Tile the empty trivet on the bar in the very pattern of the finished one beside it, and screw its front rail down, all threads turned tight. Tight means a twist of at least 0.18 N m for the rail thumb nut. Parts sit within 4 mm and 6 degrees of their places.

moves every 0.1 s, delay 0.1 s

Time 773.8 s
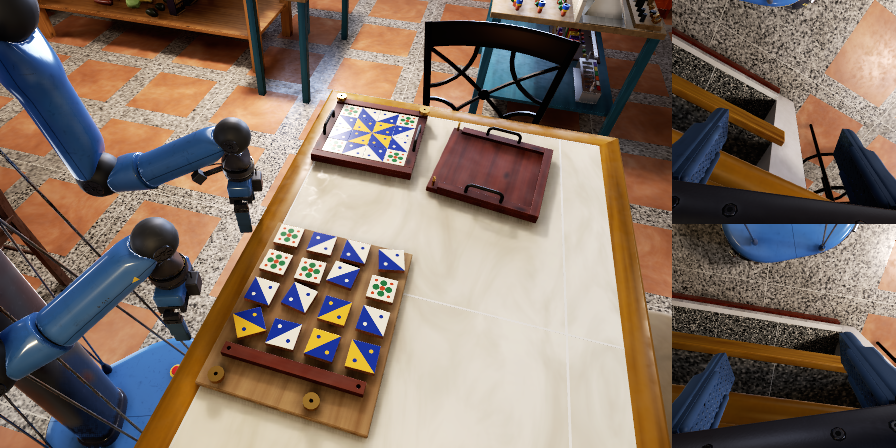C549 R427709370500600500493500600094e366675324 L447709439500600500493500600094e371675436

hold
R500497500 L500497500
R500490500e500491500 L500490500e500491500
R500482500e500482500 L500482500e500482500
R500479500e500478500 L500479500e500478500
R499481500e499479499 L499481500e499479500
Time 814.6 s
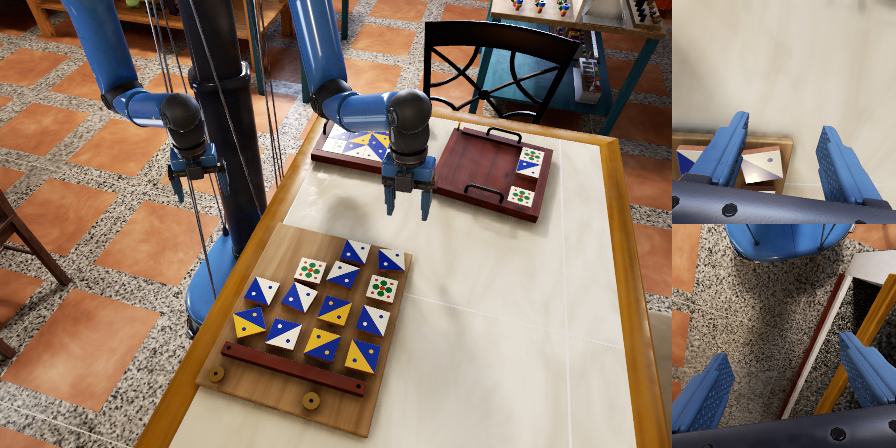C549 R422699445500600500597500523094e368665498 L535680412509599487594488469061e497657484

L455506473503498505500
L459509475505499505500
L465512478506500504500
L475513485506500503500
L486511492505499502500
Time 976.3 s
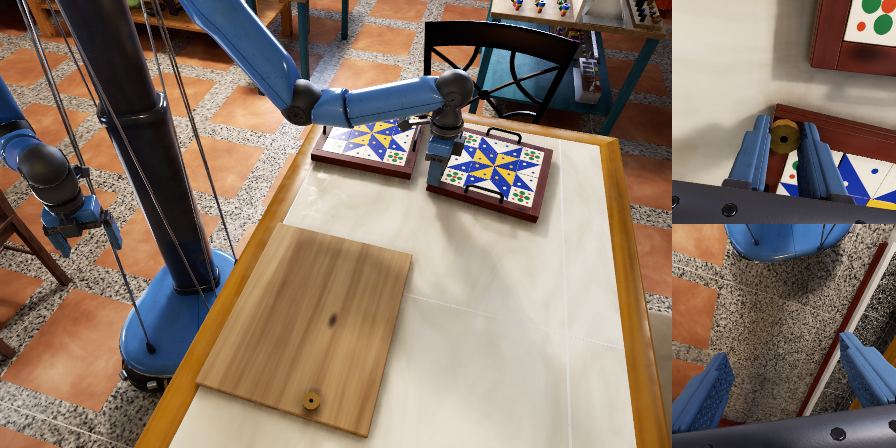C549 R371699403500600500597500522094e317665457 L557687449500600500552500585027e481647465

L500499500500553500500
L500499500500553500500
L500499500500553499500
L500499500500552499500
L500499500500553500500
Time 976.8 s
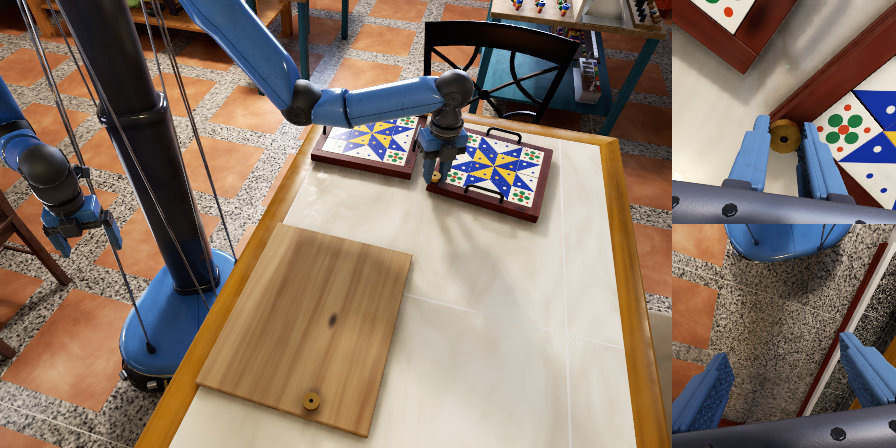C549 R371699403500600500597500522094e317665457 L557688449500600500600500502027e481647465

L500499500500553500500
L500499500500553500500
L500499500500553500500
L500499500500553500500
L500499500500553500500
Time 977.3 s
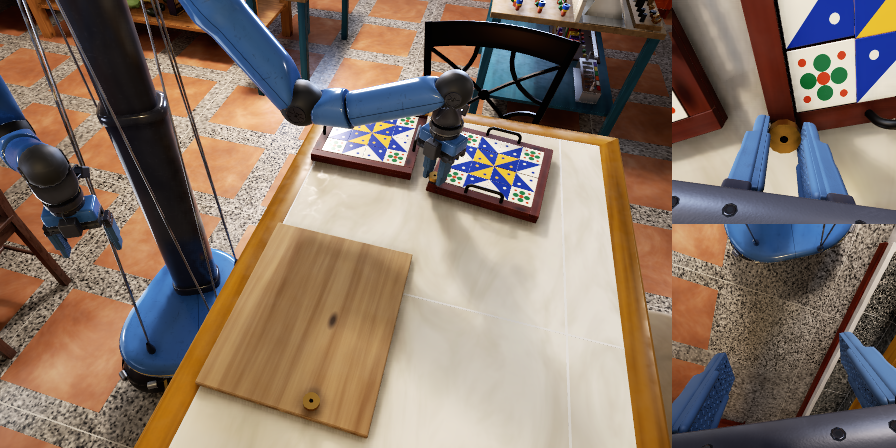C549 R371699403500600500597500522094e317665457 L557688449500600500555500417027e481647465

L500499500500549500500
L500499500500531500500
hold
hold
hold
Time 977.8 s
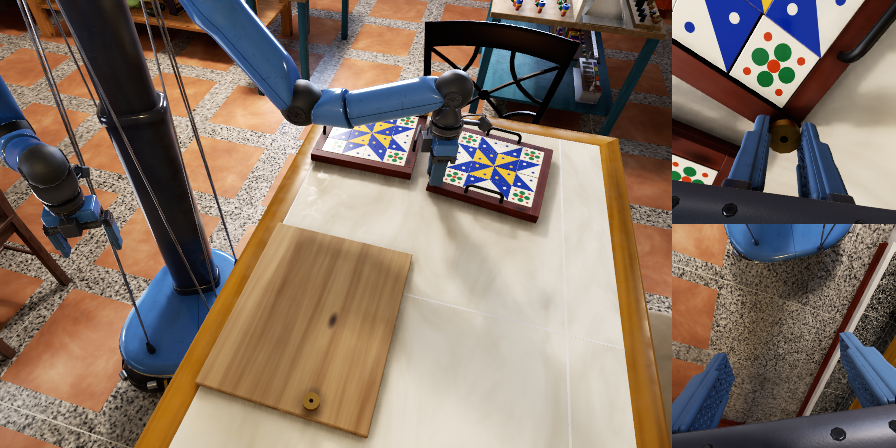C549 R371699403500600500597500522094e317665457 L557688449500600500501500400027e481647465

L500499500500500500510
L500499500500500500507
hold
hold
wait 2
L500500500500488500500
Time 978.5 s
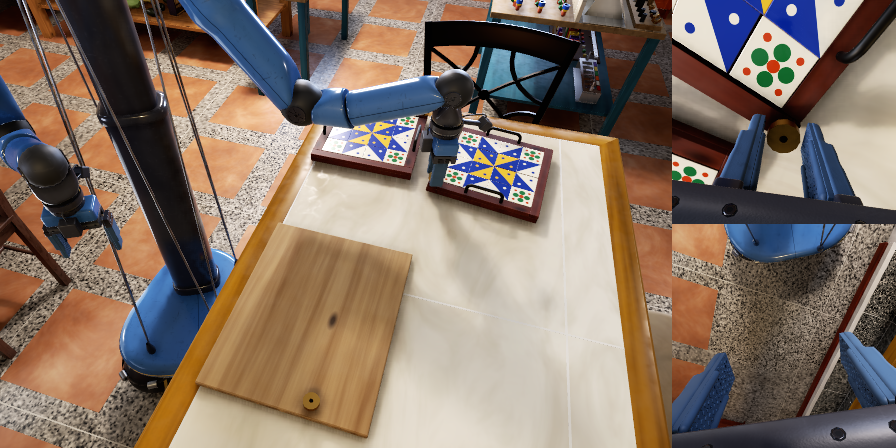C549 R371699403500600500597500522094e317665457 L557687449500600500501500400034e481647464

L500500500500466500500
L500500500500451500500
L499500500500446500500
L499500500500446500500
L500500500500446500500
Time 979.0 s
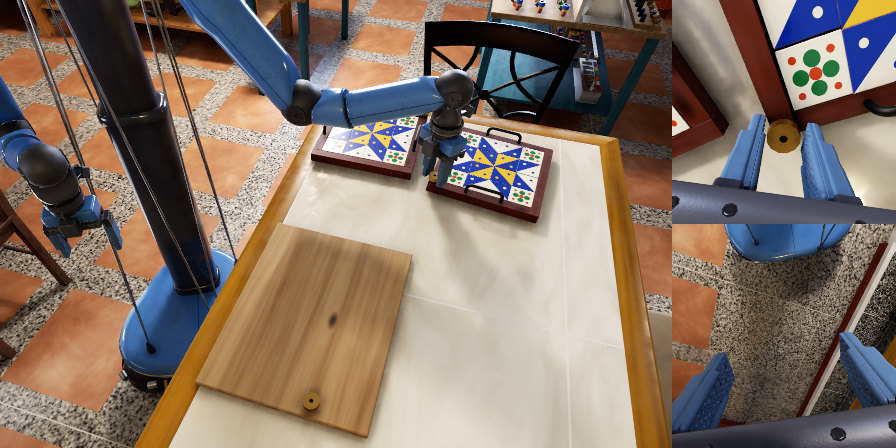C549 R371699403500600500597500522094e317665457 L557688449500600500576500435034e481647465

L500499500500445500500
L500499500500445500500
L500500500500446500500
L500500500500446500500
L500500500500446500500
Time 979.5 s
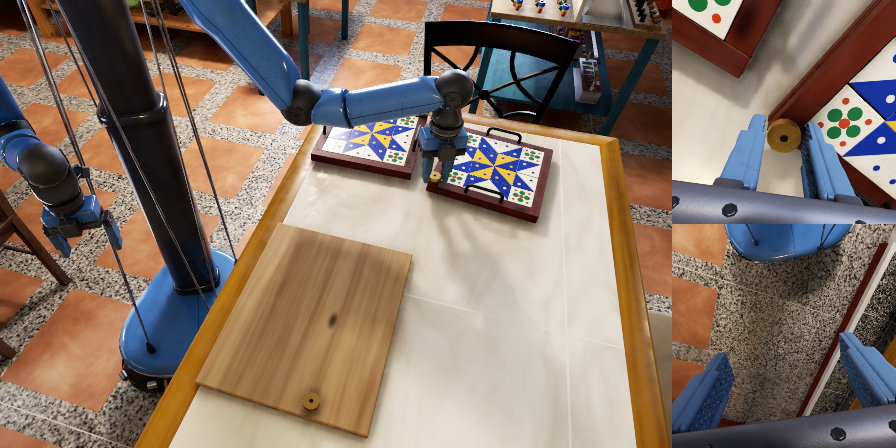C549 R371699403500600500597500522094e317665457 L557687449500600500595500531034e481647464

L500500500500446500500
L499500501500445500500
L499499501500445500500
L500499500500446500500
L500499500500446500500
